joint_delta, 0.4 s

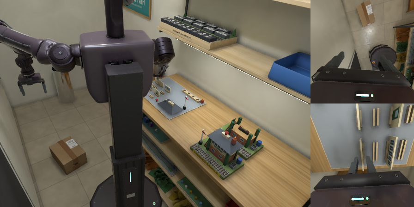R joints 40 9 14 46 41 -86 106, 597 -414 79, 0 -1 -100, -30 95 -1, 24. L joints -48 121 12 96 -48 16 118, 437 462 173, 0 0 -100, 0 -100 0, 110. Torso joints 860. Base. Camera -838 134 941, 76 -28 -59, -31 -95 5

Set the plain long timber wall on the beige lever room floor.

R506499512481493512504500 B500500500
